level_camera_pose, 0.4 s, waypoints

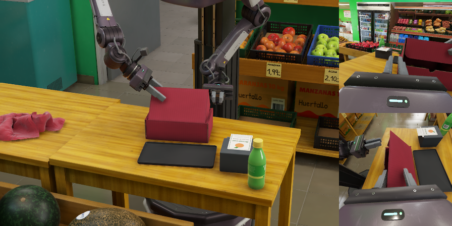R -42 769 1807, 76 64 -11, -14 -1 -99, 45. L 152 811 1854, -10 -12 -99, -99 -4 10, 14. Camera 909, -1 42 91, 100 2 0
R490692702576564489486499401045 L538703713490488401401496510014

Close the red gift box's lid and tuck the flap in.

R490694703575564486482499402045
